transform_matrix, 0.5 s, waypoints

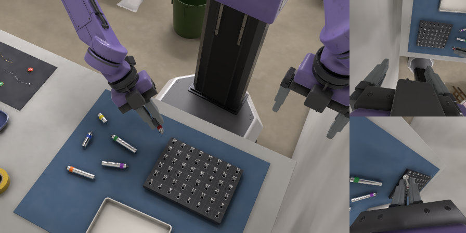R 505 39 80, -2 61 -80, -72 54 43, 12. L 480 338 318, 0 0 -100, 0 -100 0, 94. Camera 954 305 912, -49 -23 -84, -51 86 6
right matrix: -0.695 -0.719 -0.024 0.505 -0.582 0.543 0.605 0.039 -0.422 0.434 -0.796 0.080; gripper: 0.012
left matrix: 1.000 -0.001 0.000 0.480 -0.001 -1.000 0.000 0.338 0.000 0.000 -1.000 0.318; gripper: 0.094

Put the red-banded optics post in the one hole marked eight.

right matrix: -0.993 0.119 -0.026 0.551 0.064 0.691 0.720 0.059 0.104 0.713 -0.694 0.091; gripper: 0.000
left matrix: 1.000 -0.001 0.000 0.480 -0.001 -1.000 0.000 0.338 0.000 0.000 -1.000 0.319
